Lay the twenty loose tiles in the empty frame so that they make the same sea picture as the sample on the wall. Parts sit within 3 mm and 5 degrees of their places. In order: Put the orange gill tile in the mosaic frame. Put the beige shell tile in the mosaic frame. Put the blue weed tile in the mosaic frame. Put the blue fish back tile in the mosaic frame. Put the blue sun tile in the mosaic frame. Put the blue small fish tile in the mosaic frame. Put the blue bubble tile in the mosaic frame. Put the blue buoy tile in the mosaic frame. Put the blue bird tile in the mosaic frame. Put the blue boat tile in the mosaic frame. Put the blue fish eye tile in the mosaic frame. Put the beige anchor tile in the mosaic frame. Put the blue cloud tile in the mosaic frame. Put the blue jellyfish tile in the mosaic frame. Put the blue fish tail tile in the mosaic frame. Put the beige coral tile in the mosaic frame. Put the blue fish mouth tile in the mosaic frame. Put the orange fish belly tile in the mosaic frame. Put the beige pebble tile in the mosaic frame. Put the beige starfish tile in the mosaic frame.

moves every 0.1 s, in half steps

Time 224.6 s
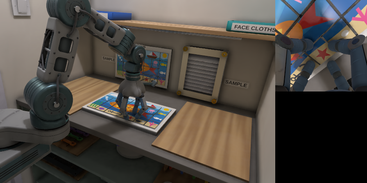C522 R498605440500600500453500412051t500464657i534500657m500534657r466500657e452503399

Ri506500501m500506501r494500501
hold
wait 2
R500496500
R499488498t500493501i506500500m500506500r494500500
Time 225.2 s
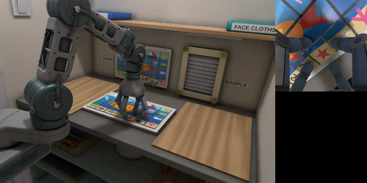C522 R498605440500600500453500412055t500463657i537500658m500537657r463500658e452503399

R496468495500498500500t500482501i518500500m500518500r482500500
R494452489t500474500i526500500m500527500r473500500
R485436471500494500500m500522500
R476430453500490500500e456488438
